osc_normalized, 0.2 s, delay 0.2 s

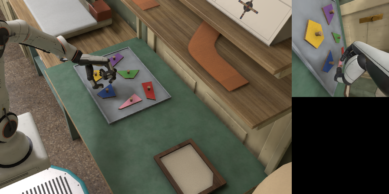R 558 137 867, 11 -65 -75, 99 16 0, 16, tips 24 40 155, 24 92 157, 9 62 105, -14 57 94, -30 56 85. Camera 197 -930 1980, 32 60 -73, 88 -47 0

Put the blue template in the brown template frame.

[0.003, -0.002, -0.102, -0.006, -0.007, -0.018, 0.77, 0.000, 0.000, 0.000, 0.000, 0.000, 0.000, 0.000, 0.000, 0.000, 0.000, 0.000, 0.000, 0.000, 0.000, 0.000]
